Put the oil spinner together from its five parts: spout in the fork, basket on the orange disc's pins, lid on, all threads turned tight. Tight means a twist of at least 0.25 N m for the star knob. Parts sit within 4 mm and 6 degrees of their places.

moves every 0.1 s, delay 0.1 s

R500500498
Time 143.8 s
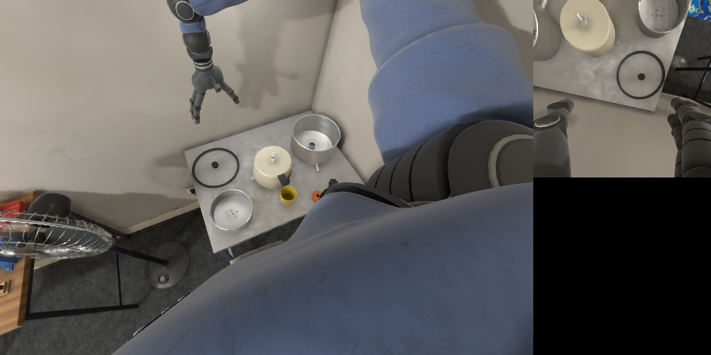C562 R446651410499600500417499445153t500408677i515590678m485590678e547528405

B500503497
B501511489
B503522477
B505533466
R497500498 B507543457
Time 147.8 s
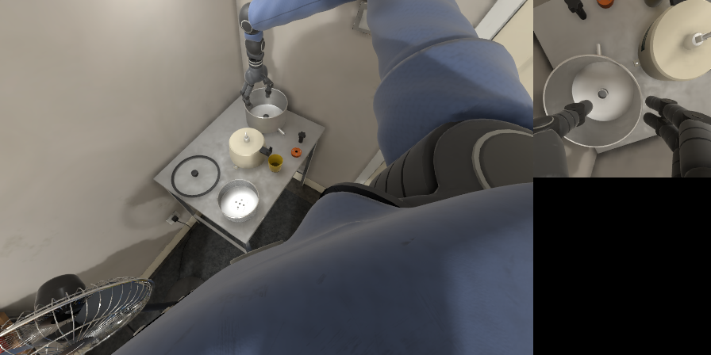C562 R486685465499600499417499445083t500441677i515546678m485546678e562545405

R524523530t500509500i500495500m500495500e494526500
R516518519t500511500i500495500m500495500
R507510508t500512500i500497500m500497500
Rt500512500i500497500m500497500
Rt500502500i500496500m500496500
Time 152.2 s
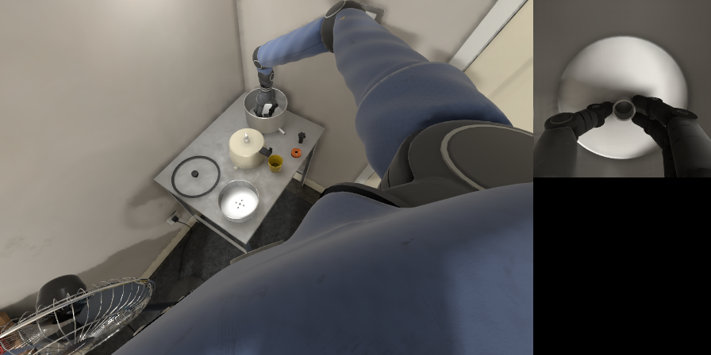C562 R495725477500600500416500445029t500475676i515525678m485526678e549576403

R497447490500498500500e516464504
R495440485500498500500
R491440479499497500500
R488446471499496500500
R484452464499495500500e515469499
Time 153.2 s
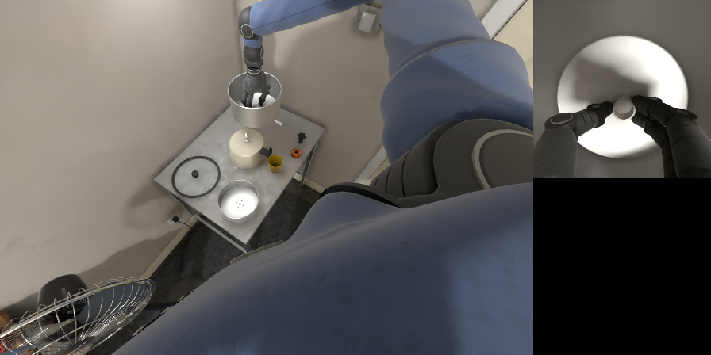C562 R482680444500600501428501431029t500475676i515525678m485526678e571545404

R477500443499492500500
R479505446499492500500
R483511456499493500500
R488520470499496500500
R494523483499497501500
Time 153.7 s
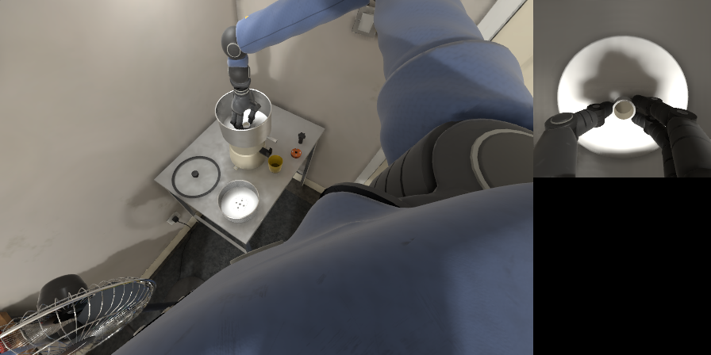C562 R472684418500600501438501422029t500475676i515525678m485526678e567546404

R498520491
R499511496
Re494496500
hold
R499498499
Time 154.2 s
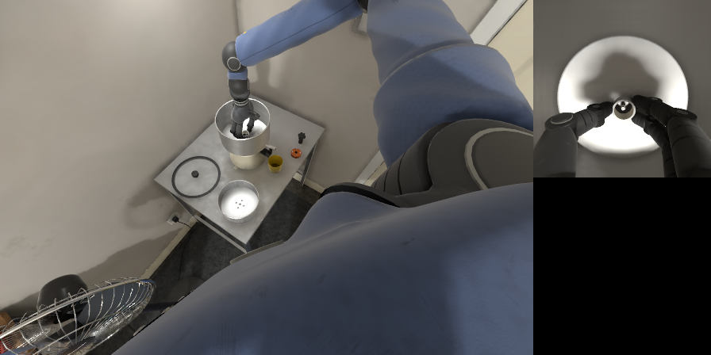C562 R471692414500600500439500420029t500475676i515525678m485526678e564551405

hold
hold
hold
hold
R502499498
R504501497
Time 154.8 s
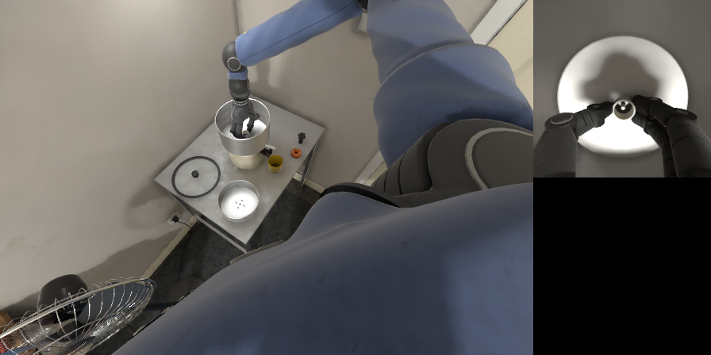C562 R471692415500600500439500421029t500475676i515525678m485526678e564551405

R503506497e499501501
R501510498
R500512499
R500513499
R500512499
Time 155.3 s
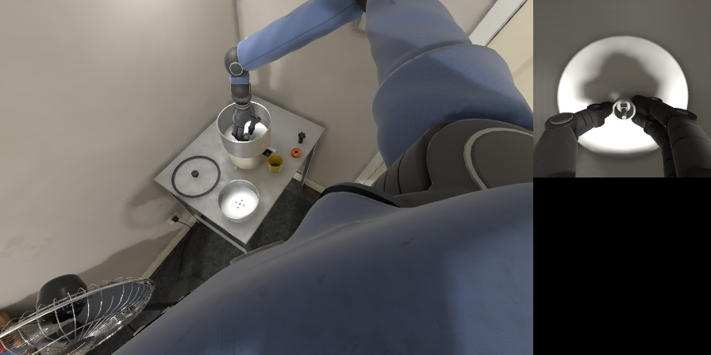C562 R472697414500600500439500421029t500475676i515525678m485526678e564553405

R500509499500500500500
R500507499
R500506499t500521492i500482494m500481493
R500503499
hold
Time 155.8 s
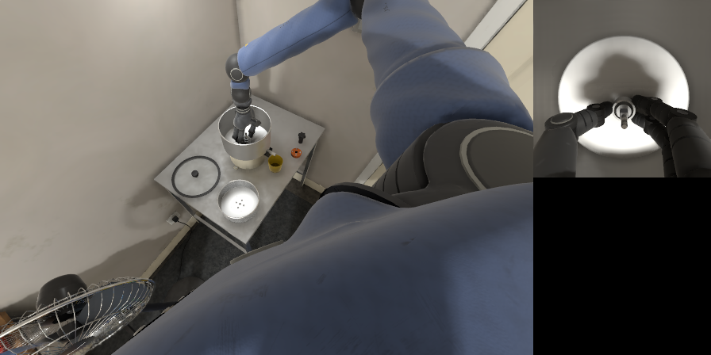C562 R472702414499600500439499421029t500474676i515525678m485526678e563556405

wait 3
R501503499t500511496i500491497m500491497
R501502499t500501500i500499500m500499500
Rt500498500i500501500m500501500
R500501498t500497500i500503500m500502500
R500501498t500497500i500504500m500504500
Rt500493500i500507500m500507500
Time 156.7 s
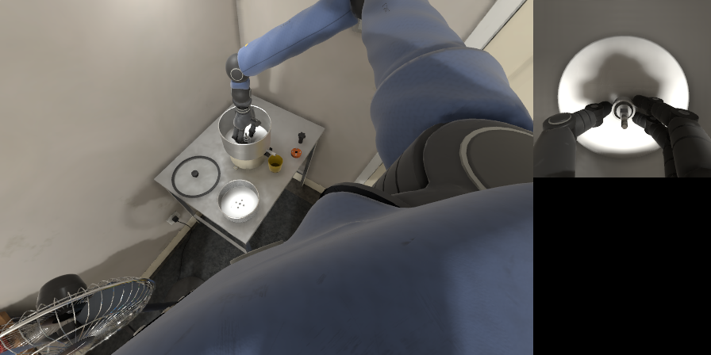C562 R472702414499600500439500421034t500471676i515527678m485528678e563556405

Rt500493500i500508500m500508500
Rt500493500i500507500m500507500
R500499498t500493500i500508500m500508500
R500490499t500489500i500515500m500515500
R500479499t500492500i500511500m500510500
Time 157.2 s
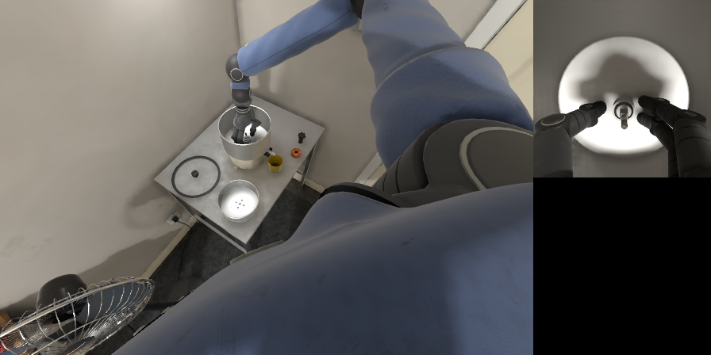C562 R472701414500600500439500421054t500462676i515537678m485538678e563556405

R501464499i500505500m500504500e508477500
R504453498500501499500i500499500m500499500
R511444499500504499500
R521444498499507500500m500498500e532471492
R535452498499510500500
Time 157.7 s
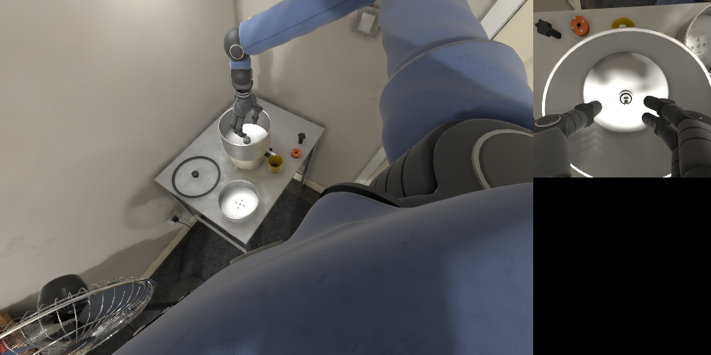C562 R478675414499600500435500424067t500455676i515544678m485544678e575542403

R547465498500513499500
R557481498500516499500
R562492498499518499500e558501478
R564500497499518499500e558504475
R560502497500517500500e554507473
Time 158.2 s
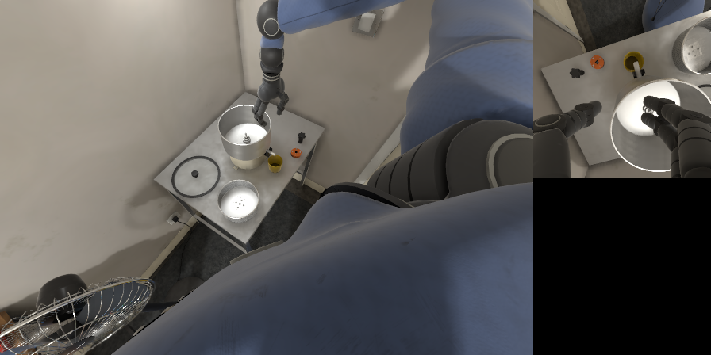C562 R504665415500600500418500443066t500455676i515544678m485544678e599538395

R550510497500514499500
R538519498500511499500
R526535499500508499500
R521549498500506499500
R518558499500505500500e501518500
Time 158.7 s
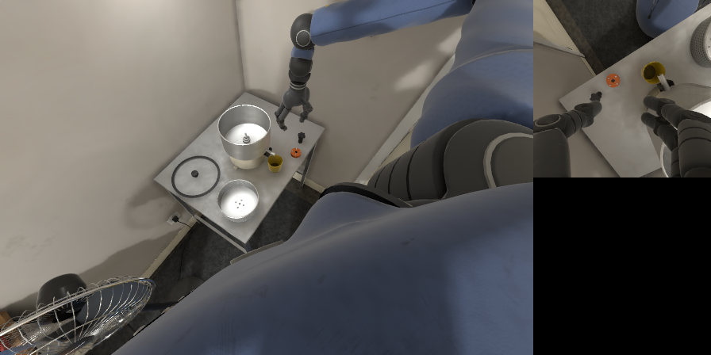C562 R526676415500600500407500463066t500455676i515544678m485543678e618544385

R516560498501504500500
R515560498501504500500
R514556498501504500500
R511543499
R507529498501501501500e503518497
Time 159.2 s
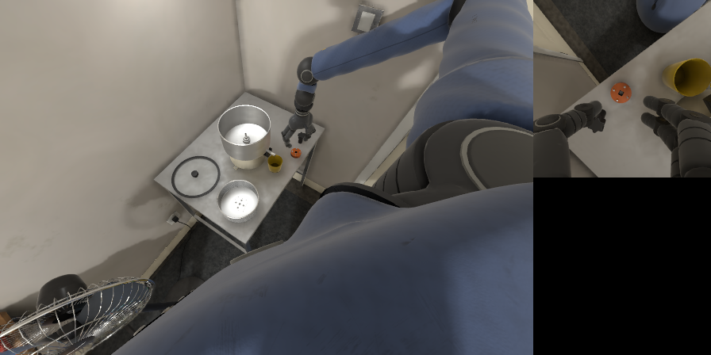C562 R535710414501600499404501470066t500455676i515544678m485543678e615558386

R503515498e505513496
hold
hold
R499500499500501500500
hold
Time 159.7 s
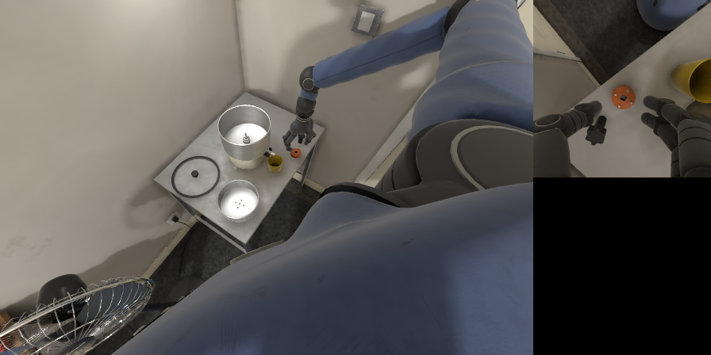C562 R535713414500600500404500471066t500455676i515544678m485543678e616561386

hold
hold
R500512498
R499524498
R499529499
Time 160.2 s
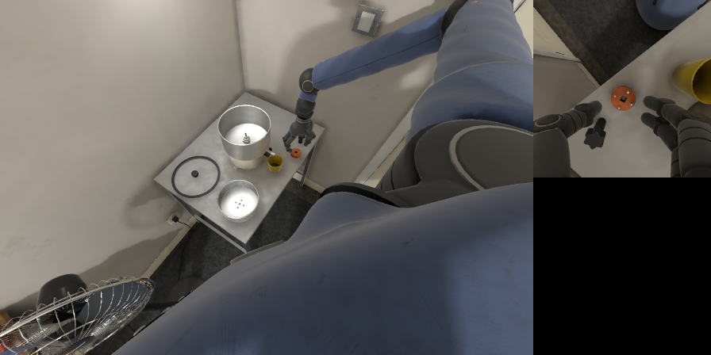C562 R535717414500600499404500472066t500455676i515544678m485543678e615562386

R499527499
R500522499
R500515498
R500507498
hold
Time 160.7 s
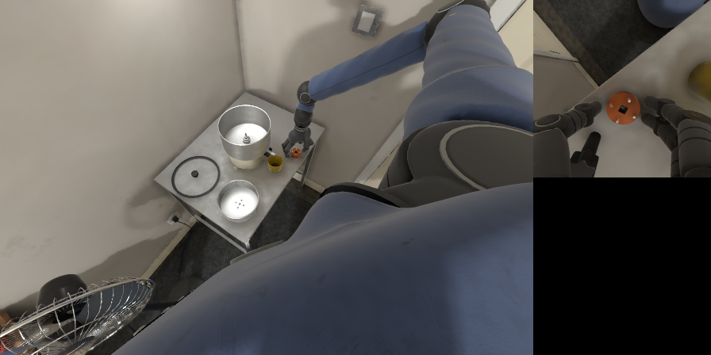C562 R535729414500600499404500472066t500455676i515544678m485543678e611569388

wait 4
Rt500504500i500496500m500496500
Rt500512500i500488500m500489500
Rm500488500
Rt500502500i500499500m500499500
Rt500508498i500495499m500494499
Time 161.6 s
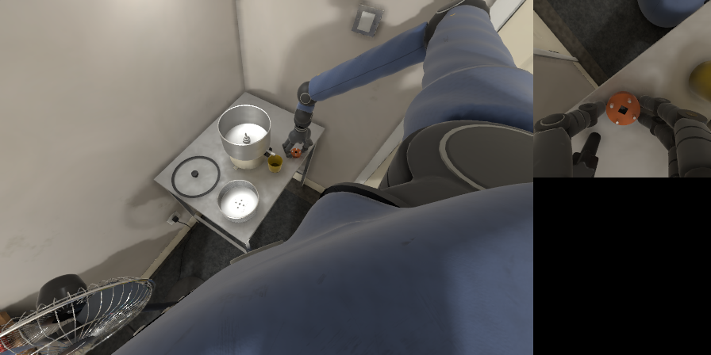C562 R535729414500600500404500472050t500463677i515535678m485536678e611569388

Rt500518495i500488497m500487497
R499499499t500523493i500483496m500482496
R499490499m500482496e502493500
R498478499t500522493i500482495m500480495e507487498
R496463498e513482495
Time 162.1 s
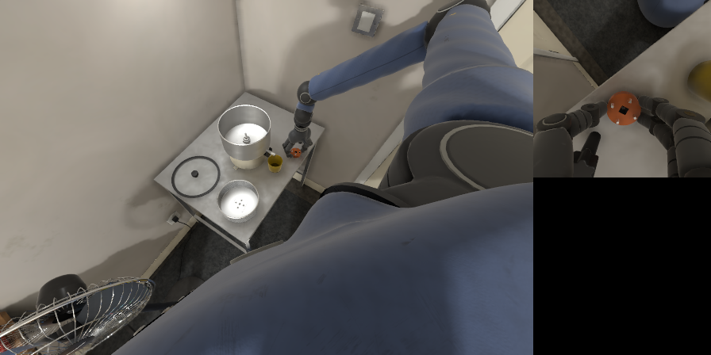C562 R535727414500600500404500472047t500466676i515534678m485535678e611567388

R492450499500501500500i500482496e514479494
R490441499500502500500e513477494
R487436499500503499500e511476495
R486434499500503499500e510478495
R485434499499502499500e506478497
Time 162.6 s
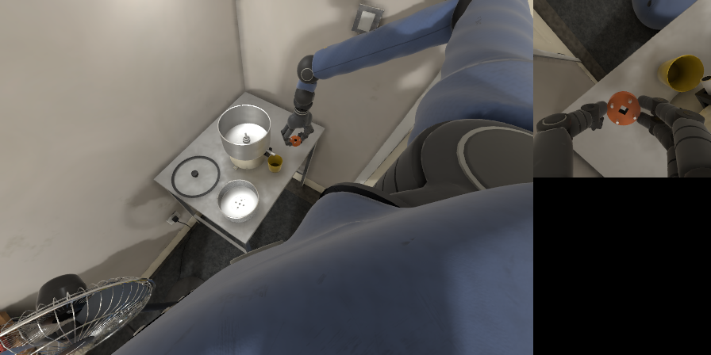C562 R531700414500600501403500474046t500466676i515534678m485535678e618556385

R483436499499503499500e502478499
R480441500499504500500e495481502
R474456500499505499500e488486508
R468472499500506499500e477489514
R454486500500508499500e462492522
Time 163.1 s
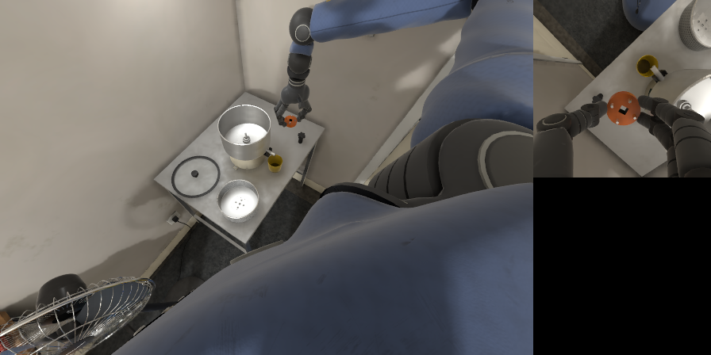C562 R521668414499600500402500481046t500466676i515534678m485535678e618545385

R443496499499510500500e451495526
R436501499500511500500e443497527
R436500500501511500500
R444507498500510500500
R455518498500509500500
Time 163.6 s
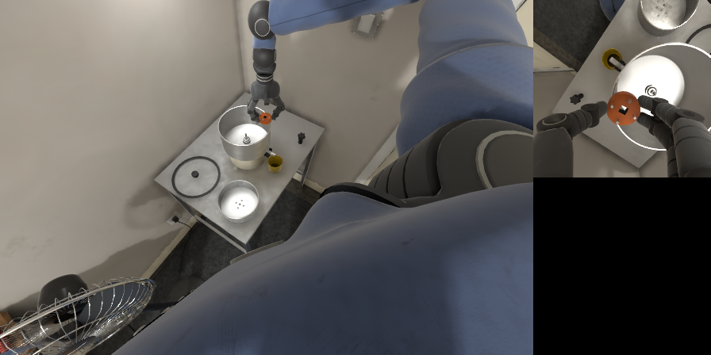C562 R492666414500600500400500499046t500466676i515534678m485535678e591544398

R462531499501507501500e461516511
R468543499501506501500e464522509
R479540499e476521505
R489530499
R497516498
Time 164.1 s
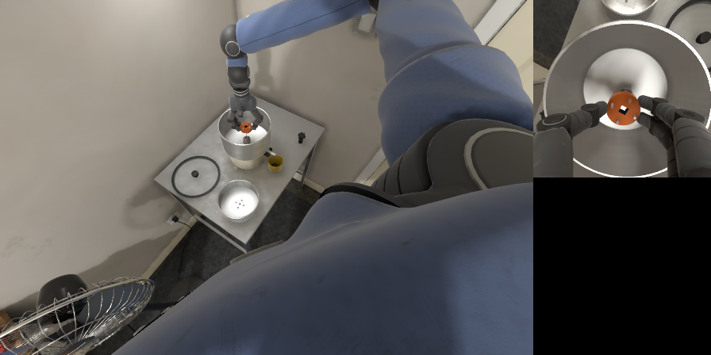C562 R472682414501600500401501511046t500466676i515534678m485535678e570552404

R500504498501501501500
hold
R500500499
hold
hold
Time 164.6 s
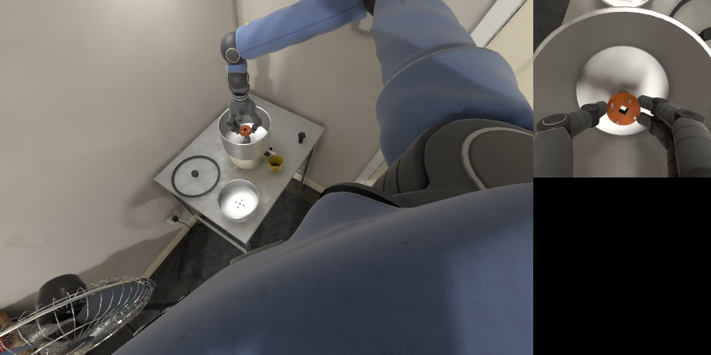C562 R471685414500600500401500512046t500466676i515534678m485535678e569554404

hold
hold
hold
hold
R501501498
R501503497500499500500
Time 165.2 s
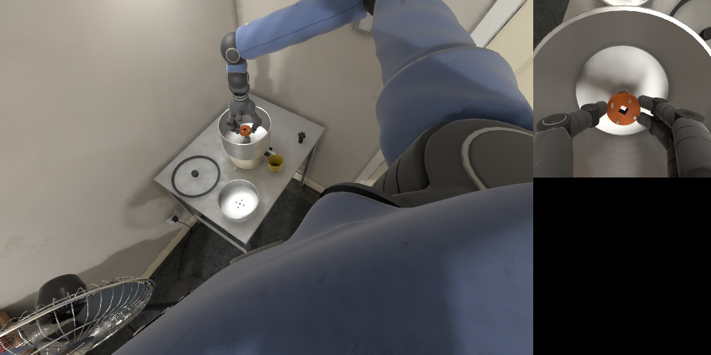C562 R471685414500600500401500512046t500466676i515534678m485535678e569554404

R501508498
R500513499
R500515499
R499515498
R500514498
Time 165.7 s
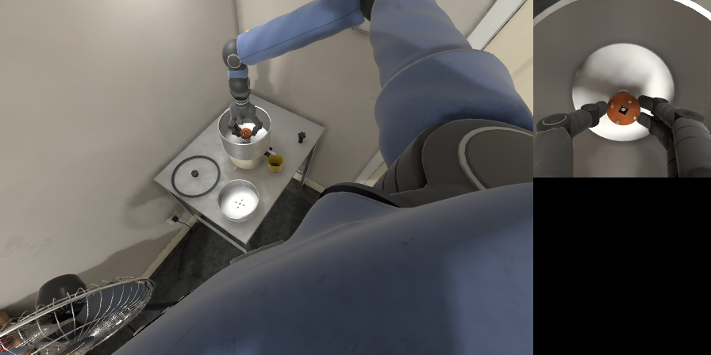C562 R472691414500600500401500511046t500466676i515534678m485535678e568557404

R500512498
R500509499
R500507499
hold
hold
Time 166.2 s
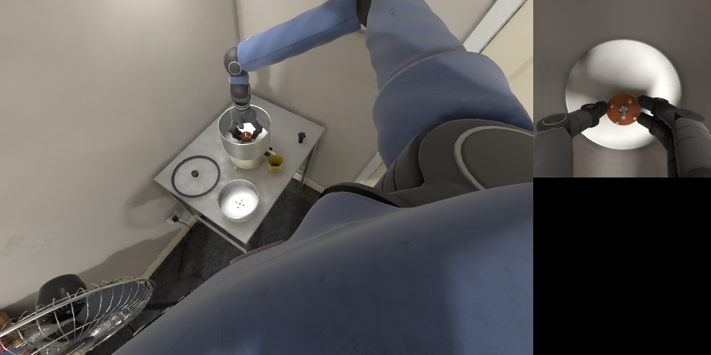C562 R472696414500600500401500511046t500466676i515534678m485535678e567560404

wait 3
Rt500511497i500491498m500490498
Rt500501500i500499500m500499500
R500500498t500499500i500501500m500501500
R500499498t500498500i500503500m500503500
Rt500497500i500504500m500504500e499497500
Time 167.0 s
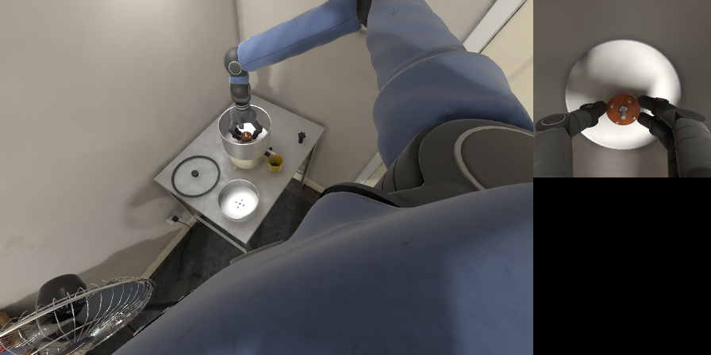C562 R472696414500600500401500511051t500463676i515536678m485537678e567560404

Rt500495500i500506500m500505500
Rt500495500
Rm500502500
R500498499t500496500i500504500m500503500
R500489498t500488500i500511500m500511500
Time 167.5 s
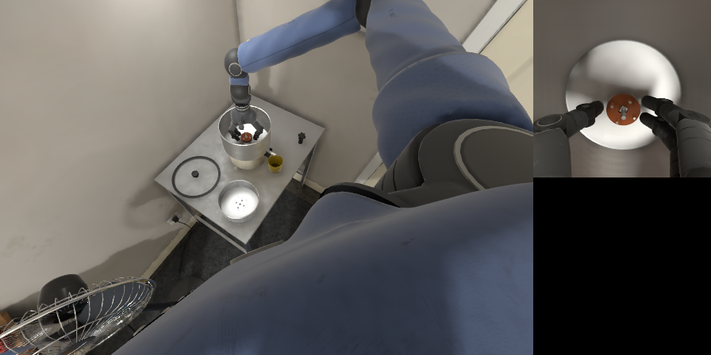C562 R472697414500600500401500511062t500457676i515542678m485541678e567561404

R499478496t500480500i500519500m500519500
R498464490t500478500i500522500m500522500
R498453483t500485500e507475500
R496446475500499500500i500508500
R495448466
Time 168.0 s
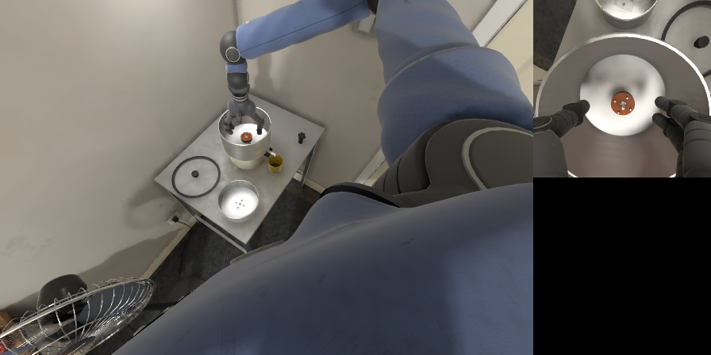C562 R471676407499600501401499511110t500433676i515565678m485565678e572550404

R494462454499498499500e499481500
R492479444499497499500e490483502
R491496437499497499500e477484503
R491510436499497499500e472494504
R492526439e473511505
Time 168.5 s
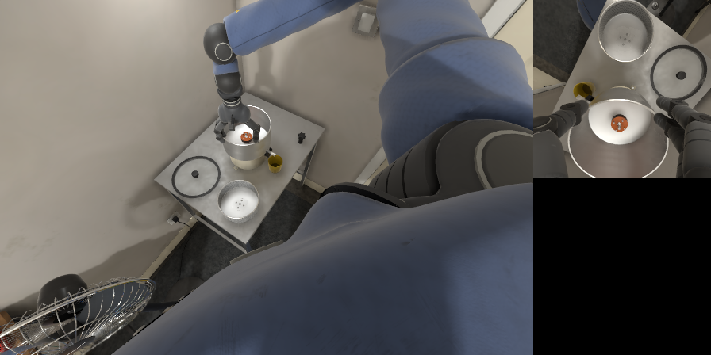C562 R468666381500600501400500507111t500433676i515566678m485566678e567542404

R494536445499498500500e472525504
R495545449499498500500e472532504
R495548452500498500500
R494545454500498501500
R495543457500498501500
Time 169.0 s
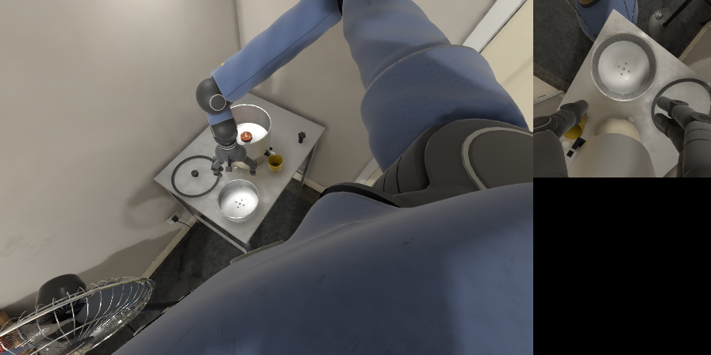C562 R466687353500600500400500503111t500433676i515566678m485566678e548554406

R497534466500498500500e483536496
R497523476e491528496
R498512487e500513499
R500505495
hold
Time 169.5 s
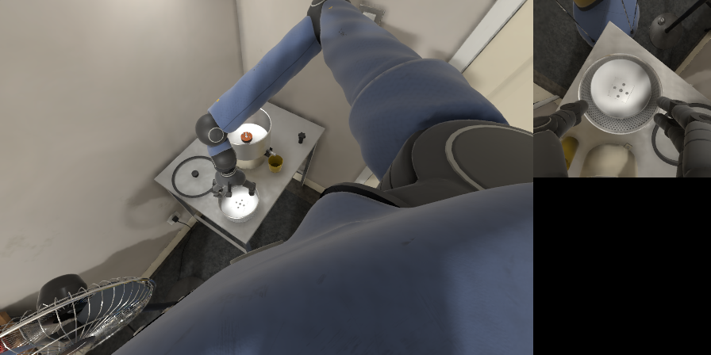C562 R464701340500600500400500501111t500433676i515566678m485566678e538572405

hold
hold
R503514498
R506527498
R505533498
R501530499
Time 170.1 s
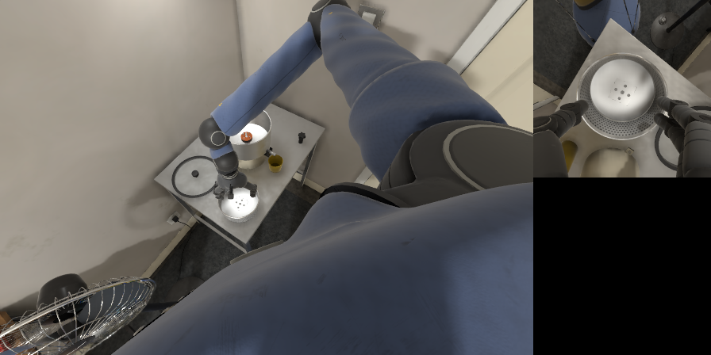C562 R466707340501600500400501501111t500433676i515566678m485566678e539576404

R500525498e502514497
R500517498e502508498
R500509498e505503500
R500503499e506499501
hold
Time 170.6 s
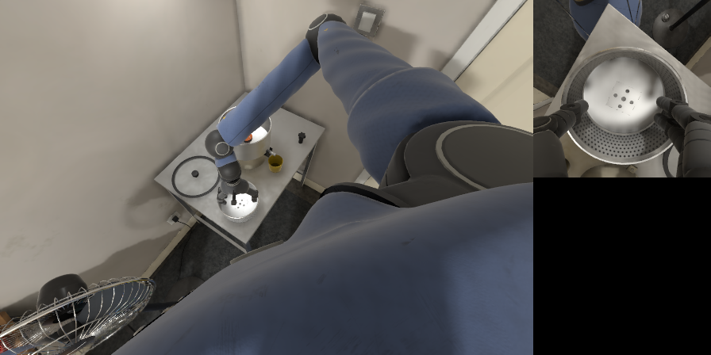C562 R466718340500600500400500501111t500433676i515566678m485566678e539583403

hold
hold
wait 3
R499501499
hold
hold
